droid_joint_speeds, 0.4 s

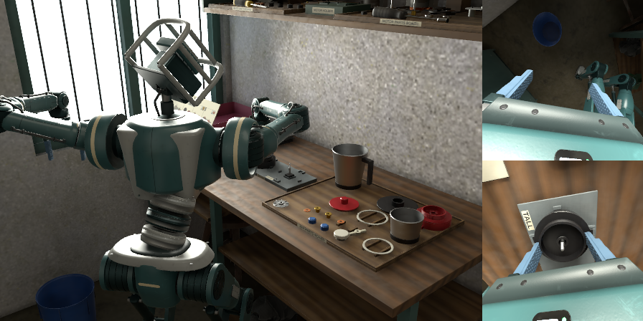R joints 92 22 -98 61 -85 84 -15, 591 -159 57, 0 0 -100, 81 -59 0, 83. L joints 56 131 -56 129 111 -82 13, 196 476 160, -1 0 -100, 17 -99 0, 110. Torso joints 273. Base. Camera -1211 -536 779, 90 23 -38, 24 -97 -3

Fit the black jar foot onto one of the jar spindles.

[-0.01, 0.00, 0.00, -0.01, 0.00, -0.01, 0.00, 0.15, 0.00, 0.00, 0.00, 0.00, 0.00, 0.00, 0.00, 0.00, 0.000, 0.000, 0.000, 0.000]
